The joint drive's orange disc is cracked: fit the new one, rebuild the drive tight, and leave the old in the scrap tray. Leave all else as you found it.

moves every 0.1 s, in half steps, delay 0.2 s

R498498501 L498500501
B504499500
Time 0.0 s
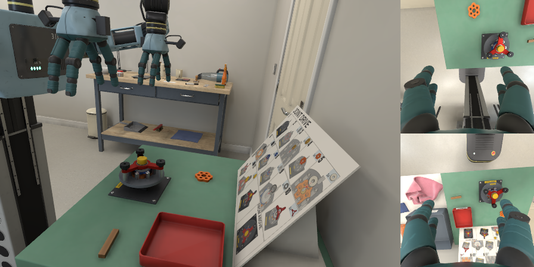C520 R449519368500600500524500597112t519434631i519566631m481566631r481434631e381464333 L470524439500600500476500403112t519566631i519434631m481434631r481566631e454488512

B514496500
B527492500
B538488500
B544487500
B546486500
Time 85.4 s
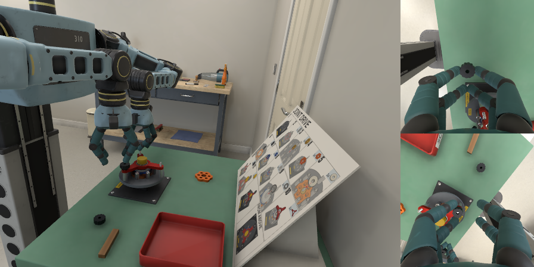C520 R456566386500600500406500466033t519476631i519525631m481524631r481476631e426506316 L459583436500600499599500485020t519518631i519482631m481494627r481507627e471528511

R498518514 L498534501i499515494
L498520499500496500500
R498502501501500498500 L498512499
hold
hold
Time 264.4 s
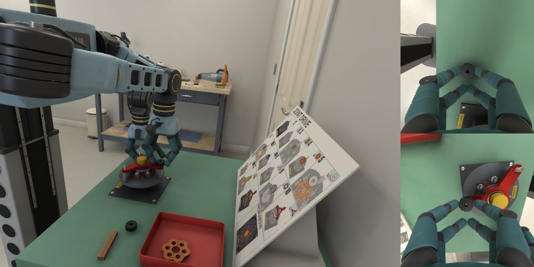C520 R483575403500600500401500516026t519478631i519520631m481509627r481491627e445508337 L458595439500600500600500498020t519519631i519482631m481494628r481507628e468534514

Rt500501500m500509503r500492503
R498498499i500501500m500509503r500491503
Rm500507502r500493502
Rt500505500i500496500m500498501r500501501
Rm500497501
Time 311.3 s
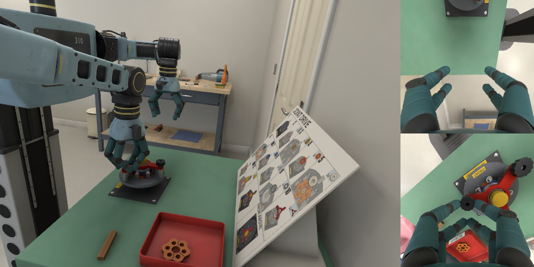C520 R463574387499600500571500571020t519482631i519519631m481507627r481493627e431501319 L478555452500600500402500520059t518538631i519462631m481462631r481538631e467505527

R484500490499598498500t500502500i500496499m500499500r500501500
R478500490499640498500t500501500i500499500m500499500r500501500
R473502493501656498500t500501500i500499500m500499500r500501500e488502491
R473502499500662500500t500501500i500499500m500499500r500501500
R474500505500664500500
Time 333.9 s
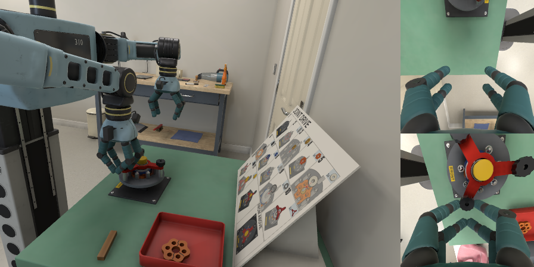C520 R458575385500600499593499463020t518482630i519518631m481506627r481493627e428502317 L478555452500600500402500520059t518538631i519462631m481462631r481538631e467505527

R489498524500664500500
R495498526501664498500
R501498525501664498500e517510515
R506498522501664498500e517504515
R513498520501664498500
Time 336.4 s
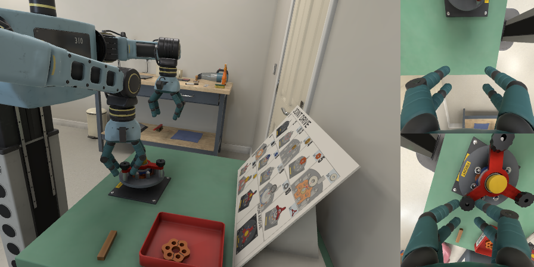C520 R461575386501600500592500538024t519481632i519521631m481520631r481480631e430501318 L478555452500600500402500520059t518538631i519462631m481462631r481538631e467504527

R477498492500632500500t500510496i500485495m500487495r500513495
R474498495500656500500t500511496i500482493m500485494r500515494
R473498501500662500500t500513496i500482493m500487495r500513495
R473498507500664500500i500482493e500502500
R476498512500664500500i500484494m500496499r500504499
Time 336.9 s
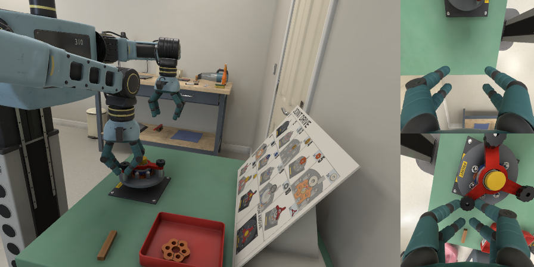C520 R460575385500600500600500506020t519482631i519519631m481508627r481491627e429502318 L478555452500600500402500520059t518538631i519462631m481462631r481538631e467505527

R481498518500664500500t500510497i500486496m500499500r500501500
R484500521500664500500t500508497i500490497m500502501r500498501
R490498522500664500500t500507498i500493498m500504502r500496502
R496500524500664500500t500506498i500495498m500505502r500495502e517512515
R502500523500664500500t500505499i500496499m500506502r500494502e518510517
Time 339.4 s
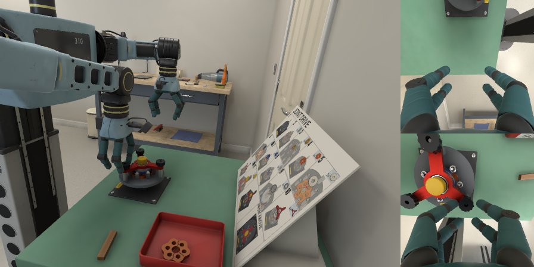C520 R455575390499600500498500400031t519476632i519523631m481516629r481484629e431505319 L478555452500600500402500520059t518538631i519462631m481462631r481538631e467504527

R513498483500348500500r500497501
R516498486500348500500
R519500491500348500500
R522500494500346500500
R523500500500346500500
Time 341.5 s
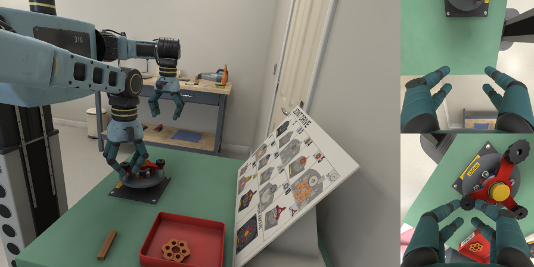C520 R462575386501600500585499553021t519482631i519519631m481512630r481488629e430502319 L478555452500600500402500520059t518538631i519462631m481462631r481538631e467504527

R488498497500558500500
R485498496500594500500
R480498497500616500500
R480498499500626500500e495498495
R479498503500628500500
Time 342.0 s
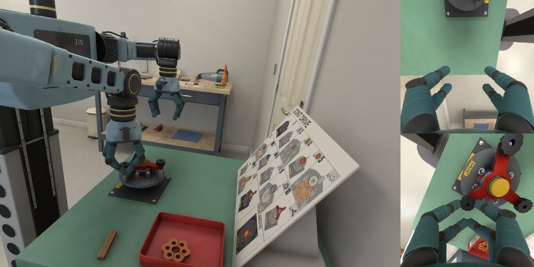C520 R461575385501600500595499532019t519483631i519518631m481505626r481495626e429502318 L478555452500600500402500520059t518538631i519462631m481462631r481538631e467505527

R479498507502630501500
R481498509502630501500
R484498512500630500500
R486498513500628500500
R490498516500628500500e509506506
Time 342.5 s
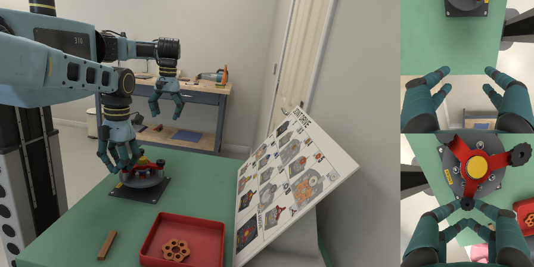C520 R457575386500600499586500449019t519483631i519518631m481505627r481495626e429503317 L478555452500600500402500520059t518538631i519462631m481462631r481538631e467504527

R493498517501630498500e510504509
R496498515500610500500
R497498510500572500500
R497498503500536500500
R498498499
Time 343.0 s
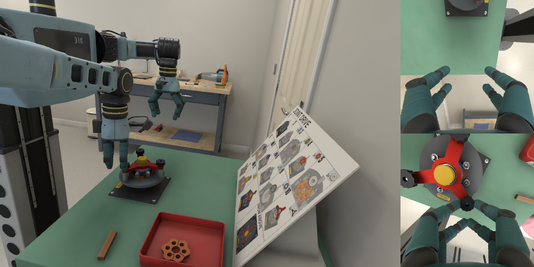C520 R455575389499600499518499402019t518483631i519518631m481505627r481495626e430504319 L478555452500600500402500520059t518538631i519462631m481462631r481538631e467504527

hold
hold
Rt501518493i500474488m500486492r500514493
Rt500506498i500491497m500495498r500505498
Rt500499500i500501500m500501500r500499500
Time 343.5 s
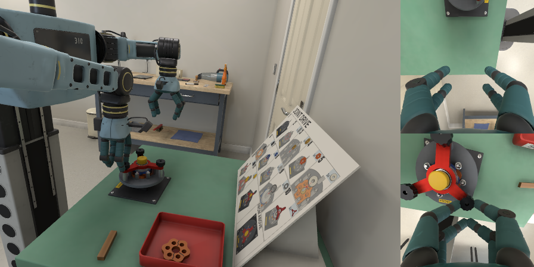C520 R454575390499600499503499400019t518483631i519518631m481505627r481495626e431504319 L478555452500600500402500520059t518538631i519462631m481462631r481538631e467504527

R501496498t500497500i500503500m500503500r500497500
R501494498t500496500i500505500m500505500r500495500
R498490499t501494500i500507500m500512502r500488502
R498484499t501494499i500505500m500513503r500487503
R497474497t501497500i500502500m500512503r500488503
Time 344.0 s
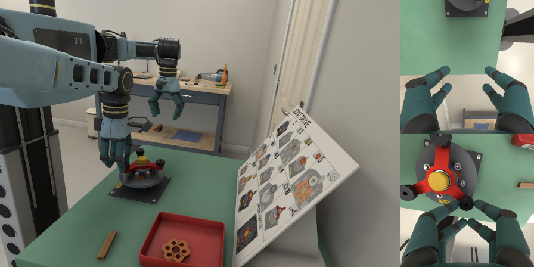C520 R455575390499600499502499400026t517479631i519520631m481508627r481492627e431504319 L478555452500600500402500520059t518538631i519462631m481462631r481538631e467504527

R499464487t501500500m500508502r500492502
R500458471t500496501i500506500m500511502r500489502
R499450442t500488500i500513500m500517501r500483501
R498442415
R499436388
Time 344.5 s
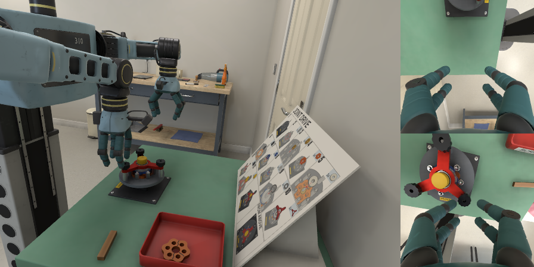C520 R455570388499600499502499400035t519474631i519525631m481523630r481477630e429502318 L478555452500600500402500520059t518538631i519462631m481462631r481538631e467504527

R499436373
R498444371
R497456379
R497476404i500501500
R498490429
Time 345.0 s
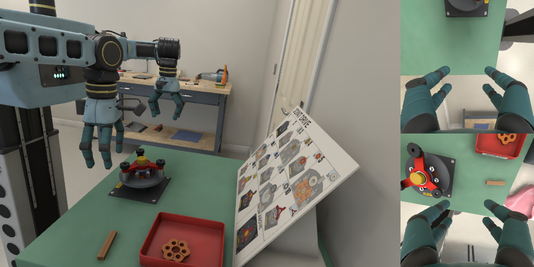C520 R455558368500600500502500400059t519462631i519537631m481538631r481462631e410499306 L478555452500600500402500520059t518538631i519462631m481462631r481538631e467504528

R499500458
hold
hold
hold
hold
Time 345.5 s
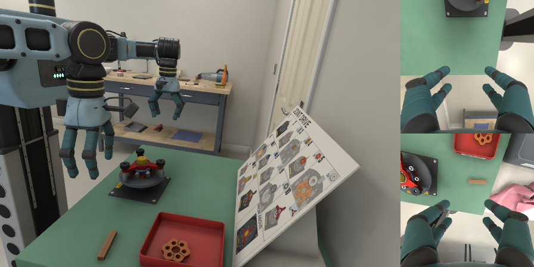C520 R455555354499600500503500400060t519462631i519538631m481538631r481462631e398500303 L478555452500600500402500520059t518538631i519462631m481462631r481538631e467504527

hold
hold
hold
hold
hold
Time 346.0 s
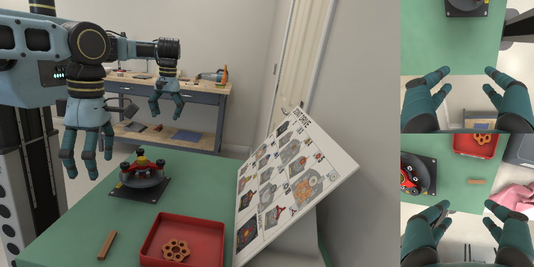C520 R455555354499600499502500400060t519462631i519538631m481538631r481462631e398500303 L478555452500600500402500520059t518538631i519462631m481462631r481538631e467504527

hold
hold
hold
hold
hold
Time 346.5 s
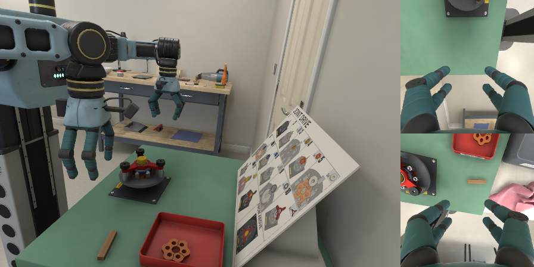C520 R455555354499600499502499400060t519462631i519538631m481538631r481462631e398500303 L478555452500600500402500520059t518538631i519462631m481462631r481538631e467504527

done
